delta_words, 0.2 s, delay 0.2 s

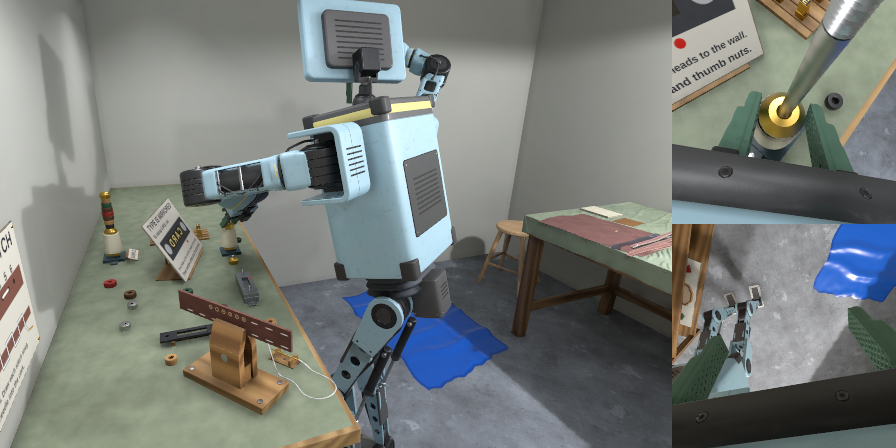R 85 83 1736, 0 100 0, 54 0 84, 110. L -376 508 1451, -56 71 43, 62 2 78, 41. Base. Camera 625, 1 33 94, 100 -2 0

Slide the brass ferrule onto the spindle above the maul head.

R right 0 L down 2 open 17 B500500500
